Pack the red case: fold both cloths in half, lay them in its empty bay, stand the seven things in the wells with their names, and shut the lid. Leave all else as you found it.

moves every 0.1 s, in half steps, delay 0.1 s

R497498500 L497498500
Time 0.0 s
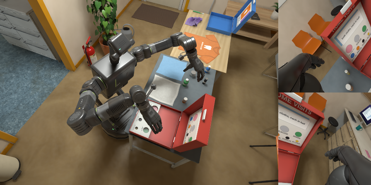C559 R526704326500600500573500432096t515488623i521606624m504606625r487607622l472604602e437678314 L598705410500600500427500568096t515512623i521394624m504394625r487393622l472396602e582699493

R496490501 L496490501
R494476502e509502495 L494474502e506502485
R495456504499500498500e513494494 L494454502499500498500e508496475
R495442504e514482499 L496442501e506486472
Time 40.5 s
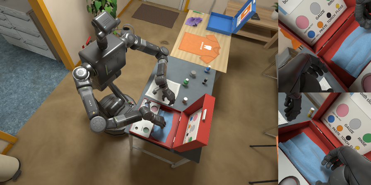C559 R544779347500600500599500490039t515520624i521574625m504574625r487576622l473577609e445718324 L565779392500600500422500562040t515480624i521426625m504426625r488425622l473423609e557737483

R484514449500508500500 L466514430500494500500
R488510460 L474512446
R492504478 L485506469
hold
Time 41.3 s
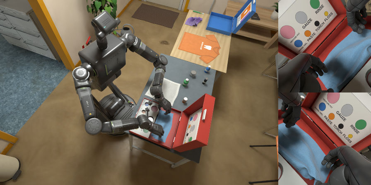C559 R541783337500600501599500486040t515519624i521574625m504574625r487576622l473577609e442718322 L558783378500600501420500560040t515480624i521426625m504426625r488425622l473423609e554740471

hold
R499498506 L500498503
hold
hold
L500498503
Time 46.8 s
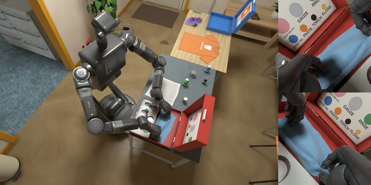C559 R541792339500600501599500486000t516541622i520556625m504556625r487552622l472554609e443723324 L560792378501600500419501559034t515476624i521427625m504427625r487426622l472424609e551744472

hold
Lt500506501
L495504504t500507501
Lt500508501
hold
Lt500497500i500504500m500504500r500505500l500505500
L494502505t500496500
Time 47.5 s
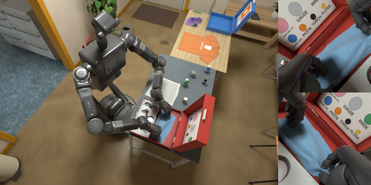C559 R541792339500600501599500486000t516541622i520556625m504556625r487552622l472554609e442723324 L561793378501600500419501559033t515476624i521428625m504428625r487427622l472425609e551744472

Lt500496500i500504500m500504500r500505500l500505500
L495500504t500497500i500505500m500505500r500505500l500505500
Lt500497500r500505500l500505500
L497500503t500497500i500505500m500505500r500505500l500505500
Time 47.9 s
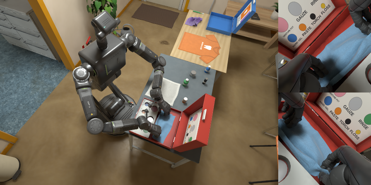C559 R541792339500600501599500486000t516541622i520556625m504556625r487552622l472554609e442723324 L560793379501600500419501559022t515471624i521433625m504434625r488435622l472432609e551744472

L497500503t500497500i500505500m500505500r500505500l500505500
L495500504t500497500i500505500m500505500r500505500l501505500
Lt500496500i500506500m500505500r500505500l501505500
L494500502t500496500i500506500m500505500r500505500l500505500
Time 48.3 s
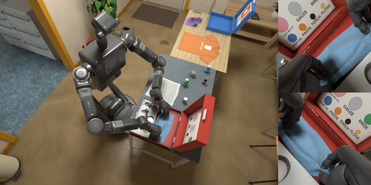C559 R541792339500600501599500486000t516541622i520556625m504556625r487552622l472554609e443723324 L559793379501600499419502559014t515468624i521438626m504439625r487441622l473439609e551745473

Lt500495500i500506500m500505500r500505500l500505500
Lt500495500i500506500m500505500r500506500l500505500
L497500503t500495500i500507500m500505500r500506500l500505500
L495500504t500494500i500507499m500505500r500506500l500505500
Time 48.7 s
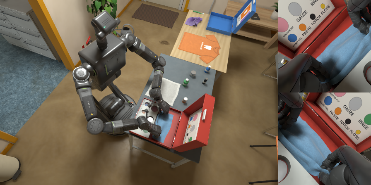C559 R541792339500600501599500486000t516541622i520556625m504556625r487552622l472554609e443723324 L559793379502600499419502559005t515464625i521444627m504445626r487448622l472445609e551745473

Lt500493499i500508498m500506499r500505500l500505500
L497502503t500492499i500507498m500506499l500505500
L497502503t500495499m500507499
Lt501492498i499502500m501503499
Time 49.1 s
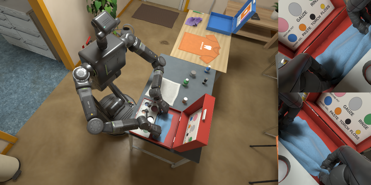C559 R541792339500600501599500486000t516541622i520556625m504556625r487552622l472554609e443723324 L558793379502600499419502559000t515463626i522451625m503448627r487452622l472451609e551745473

Lt501487496i499504499m501504498
L497504503t501484495i499506498m501505497
hold
hold
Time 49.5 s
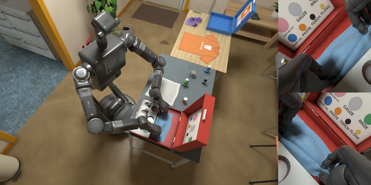C559 R541792339500600501599500486000t516541622i520556625m504556625r487552622l472554609e443723324 L558793379502600499419502559000t514458624i521451625m504451625r487453622l472451609e551745473

L500500503
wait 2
R500494500 L501496502
R503488500 L503492500
R506482498 L507486499
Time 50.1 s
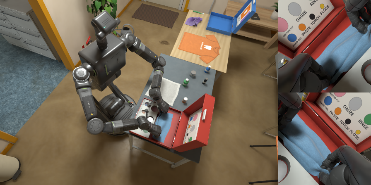C559 R541791339500600501599500486000t516541622i520556625m504556625r487552622l472554609e443723324 L558793379501600500419501559000t514457624i522451625m504451625r487453622l472451609e551745473

R509478498 L509480498e510484497
R510474497 L510474497
R510470497 L510470497
R510472497 L510470497m500502499
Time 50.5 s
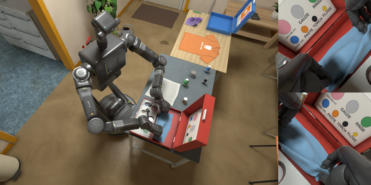C559 R543787338500600501599500486000t516541622i520556625m504556625r487552622l472554609e444720324 L560789378501600500419501559000t514457624i522450625m504451625r487453622l472451609e553742472

R509474498 L510472497
R507482499 L506482498
Lt501497499i499500499m500499500r500497500l500496500
hold
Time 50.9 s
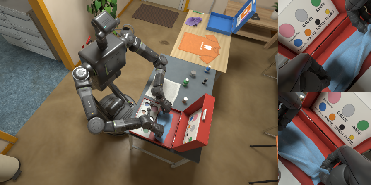C559 R545784337500600501599500486000t516541622i520556625m504556625r487552622l472554609e445719324 L562785378501600500419501559000t514457624i521450626m504451625r487452622l472451609e553741471

Lt501497499
hold
Lt501496499i501500500
hold
Lt501497499
Lt501498499i500499500
hold
hold
Lt501497499
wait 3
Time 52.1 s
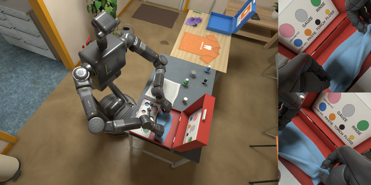C559 R545784337500600501599500486000t516541622i520556625m504556625r487552622l472554609e445719324 L562785378501600500419501559000t513459624i522451625m504450625r487450622l472448609e553741471

hold
hold
hold
Li501498500
hold
hold
hold
Lt500497499
hold
hold
hold
hold
hold
hold
hold
hold
hold
hold
Li500497500
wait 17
Lt500498499
hold
Lt500497499
Lt501496498i501498500
hold
hold
L494500499r500499500l500499500
L490502500t500502500i501493501m500496500r500495500l500495500
L487504500499502498500t500511501i501485502m500490501r500488500l500489500
L488506504t500516501i501480502m500485501r500484500l500487500
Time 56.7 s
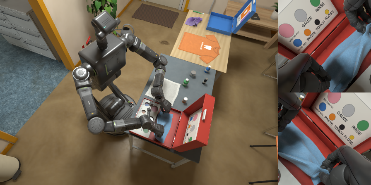C559 R545784337500600501599500486000t516541622i520556625m504556625r487552622l472554609e445719324 L560786377502600499420502559001t513462624i523446627m504446625r487444622l472442609e553741471

L489510506497500497500i500487499m500487500r500488500
L491514505t501507500i499492499l501493500
L494516502t501501500
L496518501i499499500l500498500
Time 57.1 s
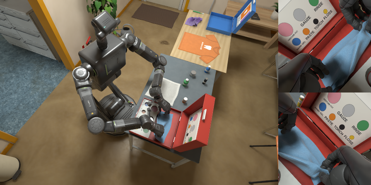C559 R545784337500600501599500486000t516541622i520556625m504556625r487552622l472554609e445719324 L559789378503600498420503559027t514475624i522432626m504433625r487433622l473431609e552743472

L497518503
R498498501 L497518503
L498516501
L498514501t501500500i499501499
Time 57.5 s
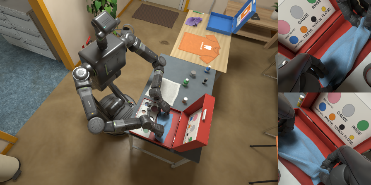C559 R545784337500600501599500486000t516541622i520556625m504556625r487552622l472554609e445719324 L559792378503600498420503559024t514472624i522432626m504433625r487432622l472431609e551744472

L498510501
Lt501503500
Lt501504501
hold
Lt501505501
L497504503501500502500t501498501i500504500m500505500r500506500l500506500
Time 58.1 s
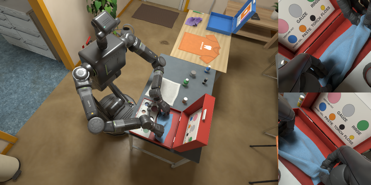C559 R544784337500600501599500486000t516541622i520556625m504556625r487552622l472554609e445719324 L559793378503600498420503559023t515471624i521433625m504433625r487432622l472431609e551744472

L497504503503500503500t500497500
L497504503503500503500i500504500m500505500r500506500l500506500
Lt501497500i500504500m500505500r500506500l500506500
Li500504500m500505500r500506500l500506500
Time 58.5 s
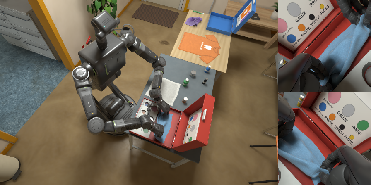C559 R544784337500600501599500486000t516541622i520556625m504556625r487552622l472554609e445719324 L559793378501600500420501560014t514468624i521438625m504439625r487440622l472438609e551744472

Lt501497500i500504500m500505500r500506500l501506500
L500502503t501497500i500505500m500505500r500506499l501506500
Lt501496500i500505500m500505500r500506499l500506500
Li500505500m500505500r500506500l500506500
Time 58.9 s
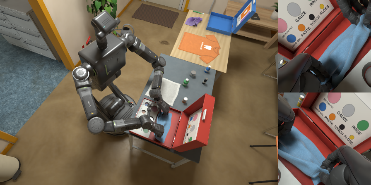C559 R544784337500600501599500486000t516541622i520556625m504556625r487552622l472554609e445719324 L559793378501600500420501560006t515465624i521443625m504445625r487448621l472446610e551744472

Lt500496500i500505500m500505500r500505500l500505500
Lt500495500i500506500m500505500
Lt500495500i500506499m500506500
Lt500494500i500506499
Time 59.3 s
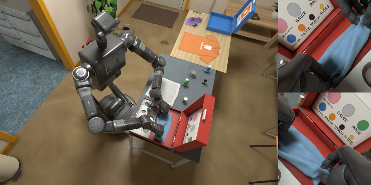C559 R544784337500600501599500486000t516541622i520556625m504556625r487552622l472554609e445719324 L559793378501600500420501560000t515463625i521448626m504450626r487453621l472451610e551744472

Lt500494499m500502499
Lt501489497i500507498m500504498
Lt501485495i499508497m501505497
hold
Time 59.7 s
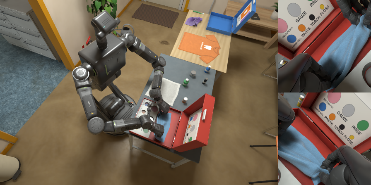C559 R544784337500600501599500486000t516541622i520556625m504556625r487552622l472554609e445719324 L559793378501600500420501560000t515462625i521450626m504452626r487453621l472451610e551744472

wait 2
L501500502
L503494500
L506486501
L504478499
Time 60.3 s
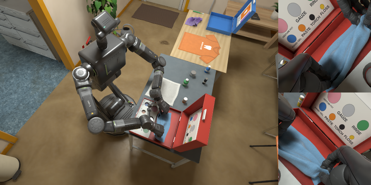C559 R545784337500600501599500486000t516541622i520556625m504556625r487552622l472554609e445719324 L559792378501600500420501559000t515462625i521450626m504452626r487453621l472451610e551744472

L504470499
L504468499
L507466499e512480496
L507468499
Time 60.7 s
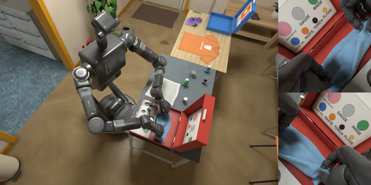C559 R545784337500600501599500486000t516541622i520556625m504556625r487552622l472554609e445719324 L560787377501600500420501559000t515462625i521449626m504452626r487453621l472451610e553742471

L504476499
L501490502501500502500
L500496500
hold
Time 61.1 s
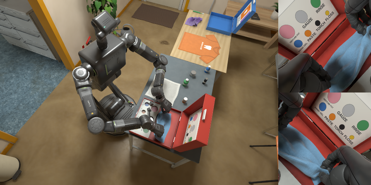C559 R545784337500600501599500486000t516541622i520556625m504556625r487552622l472554609e445719324 L561784377501600500420500559000t515462625i521449626m504452626r487453621l472451610e554740471

hold
hold
R513480497499500498500 L510490497499500498500
R528464490499500496500 L521482494497502497500
R541450487499500493500 L530474489496502495500
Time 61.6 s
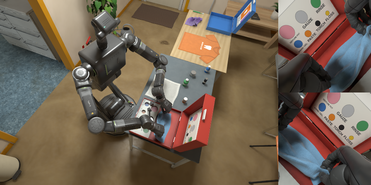C559 R547781337501600500599499486000t516541622i520556625m504556625r487552622l472554609e446718324 L563783376501600500420501560000t515462625i521449626m504452626r487453621l472451610e554739470

R543450486498498491500 L530474489496502495500
R544448487498498491500 L528472487496502495500
R543448486498498494500 L527474489
R544448487498498494500 L527474489497502497500
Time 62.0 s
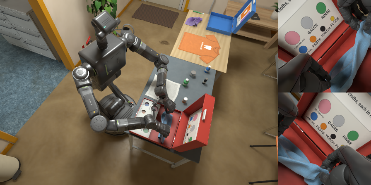C559 R556772333506600499599494487000t516541622i520556625m504556625r487552622l472554609e451714325 L569778374504600498421505561000t514462625i521449626m504452626r487453621l472451610e555737469

R544448490499498493500 L525474490497502497500
R542450489499498493500 L525474490496502495500
R542450489499500493500 L524474491
R541454490498500494500 L521478491497502497500
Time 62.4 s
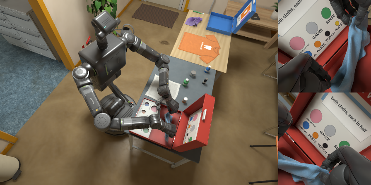C559 R564763331510599499599490488000t516541622i520556625m504556625r487552622l472554609e457710328 L574774371506600496422507562000t514462625i521450626m504452626r487453621l472451610e556734468

R535458492499500496500 L519480492497502497500
R520474496500498497500 L510486497
hold
L498498501
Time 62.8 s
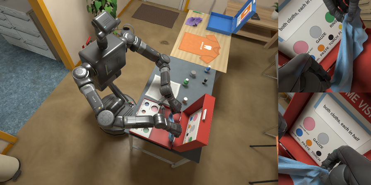C559 R570757330512599499599488489000t516541622i520556625m504556625r487552622l472554609e461708330 L577771370507600495422509562000t514462625i521450626m504452626r487453621l472451610e557733467

hold
hold
hold
hold
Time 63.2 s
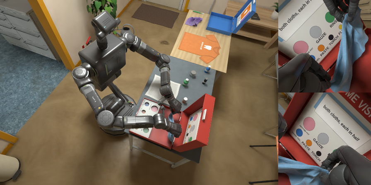C559 R569758330512599499599488489000t516541622i520556625m504556625r487552622l472554609e461708330 L577771370507600495422509562000t514462625i521450626m504452626r487453621l472451610e557733467

hold
hold
hold
hold
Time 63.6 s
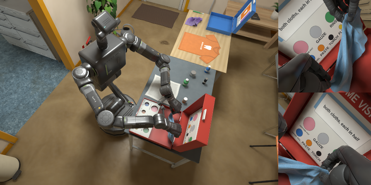C559 R569758330512599499599488489000t516541622i520556625m504556625r487552622l472554609e461708330 L577771370507600495422509562000t514462625i521450626m504452626r487453621l472451610e557733467

hold
hold
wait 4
R500496497 L509476498499500498500
R502496493499502498500 L522456495497502497500
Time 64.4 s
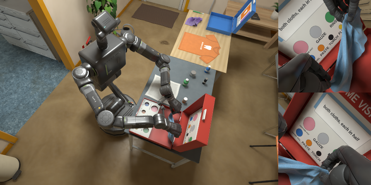C559 R569758330512599499599488489000t516541622i520556625m504556625r487552622l472554609e461708330 L577771370507600495422509562000t514462625i521450626m504452626r487453621l472451610e557733467

R504494492 L531440493e516466495
R504494492499502498500 L531440493497502497500
R505494493499502498500 L529438492497502497500
R505494493 L528438490496502495500
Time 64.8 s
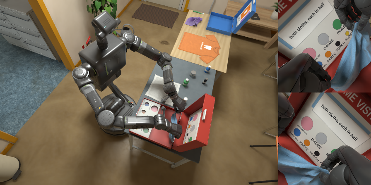C559 R571757328513599498598487487000t516541622i520556625m504556625r487552622l472554609e462708330 L583760368509599493423512563000t514462625i521450626m504452626r487453621l472451610e560727466

R503496495500502497500 L527442489
R502496496 L524450491
L513468494499500498500
R500498500500502500500
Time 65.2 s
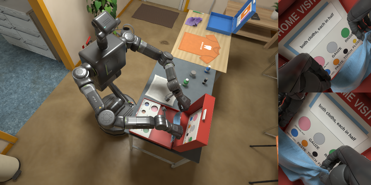C559 R571757327514599498598486487000t516541622i520556625m504556625r487552622l472554609e462708330 L588750366511599491424514563000t514462625i521450626m504452626r487453621l472451610e561722464

L498496501
hold
hold
hold
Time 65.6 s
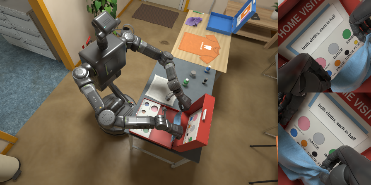C559 R572757327514599498598486486000t516541622i520556625m504556625r487552622l472554609e462708331 L588750366511599491424514563000t514462625i521450626m504452626r487453621l472451610e561722464

hold
hold
hold
hold
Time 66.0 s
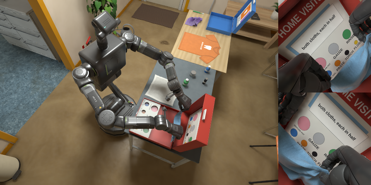C559 R572757327514599498598486486000t516541622i520556625m504556625r487552622l472554609e462708331 L588750366511599491424514563000t514462625i521450626m504452626r487453621l472451610e561722464

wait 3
R502512499 L502512499
R505526496500500497500 L504528499499500498500
R506538498 L506540498
R503536497499502496500 L504538499497498497500
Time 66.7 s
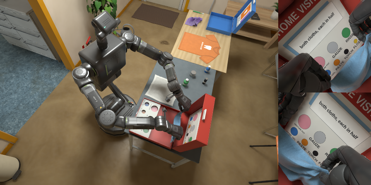C559 R573761326515599498598485486000t516541622i520556625m504556625r487552622l472554609e463711332 L589755366512599491424515563000t514462625i521450626m504452626r487453621l472451610e560725464

R497536500 L500536500497498497500
R491534502499500496500 L493536503496498495500
R482530507498500494500 L484532508496500495500e496518514
R475526510499500493500 L475530510495500494500e497518518
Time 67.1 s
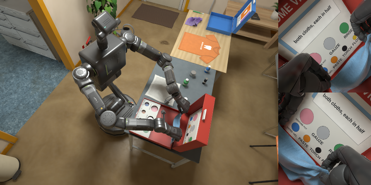C559 R572768326518598497597482486000t516541622i520556625m504556625r487552622l472554609e462715331 L588762366514598489424518562000t514462625i521450626m504452626r487453621l472451610e559729466

R469524512499500493500 L470524511495500494500
R466522512499500493500 L467524514496498495500
R466520512499500493500 L469520515496498495500
R467518514499500493500 L466520515496498495500
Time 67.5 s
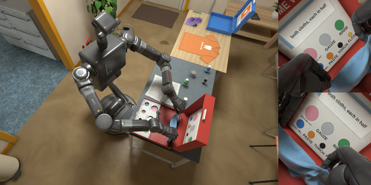C559 R566773328522597497596477486000t516541622i520556625m504556625r487552622l472554609e455718328 L583767368518598486424522561000t514462625i521450626m504452626r487453621l472451610e558732469

R469516512501500494500 L469518512496500495500
R473512511499500496500 L473514511496500495500
R484506508500500497500 L485508507
R493502503
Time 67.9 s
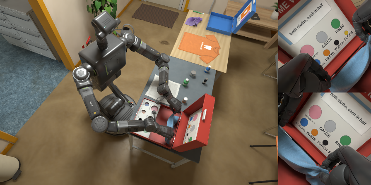C559 R562776330525597496596474485000t516541622i520556625m504556625r487552622l472554609e449721326 L578770370520597484425526560000t514462625i521450626m504452626r487453621l472451610e556736472

hold
hold
hold
hold
R495498504499500498500 L495498504
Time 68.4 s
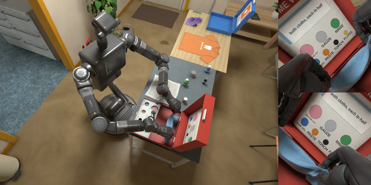C559 R562776330526597497596474485000t516541622i520556625m504556625r487552622l472554609e449721326 L578770370520597484425526560000t514462625i521450626m504452626r487453621l472451610e556736472

R484508508498500494500 L486512509496500495500
R469518512497500487500 L473528514491498489500
R460526517499500483500 L463538517489498486500
R457524517498500481500 L458536518487498484500
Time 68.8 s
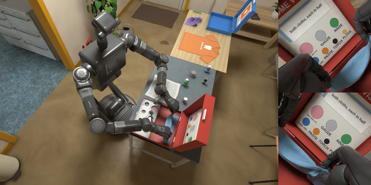C559 R557779332532595495594468486000t516541622i520556625m504556625r487552622l472554609e442727326 L575775372526595480426532558000t514462625i521450626m504452626r487453621l472451610e554740475

R457526517498500481500 L458536518489498486500
R460526517496500480500 L461536519489498486500e478532520
R460526520498500481500e435584535 L461536519489498483500e477530519
R460524520498500481500e430606560 L461536519489498483500
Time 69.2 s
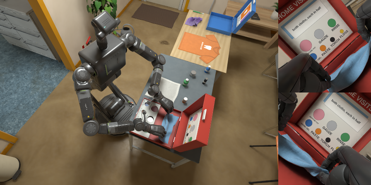C559 R550784335544590494589456487000t516541622i520556625m504556625r487552622l472554609e431739329 L568782375535590473429544555000t514462625i521450626m504452626r487453621l472451610e550747480

R461522516498500481500e434606571 L463532517489500486500
R465518511497500484500e446584567 L467524517491500489500
R478510505e469548544 L480514511494500492500
R491504502499500496500e488520520
